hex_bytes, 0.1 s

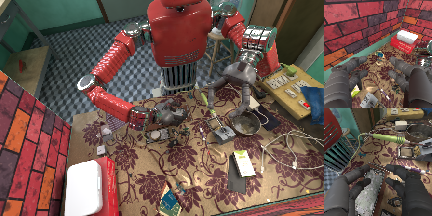R 6 663 398, 61 64 46, 54 9 -84, 35, tips 18 -26 146, 18 25 146, -18 26 147, -18 -25 147. L 135 454 271, -49 50 -71, -82 0 57, 50, tips 18 33 147, 18 -33 147, -18 -33 147, -18 33 147. Camera 744, -9 84 54, 99 11 0

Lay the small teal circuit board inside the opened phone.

8507758BE884843751B8F8008008008008008008008008008008008008008008008008008009A7800800800800800800800800800800800800
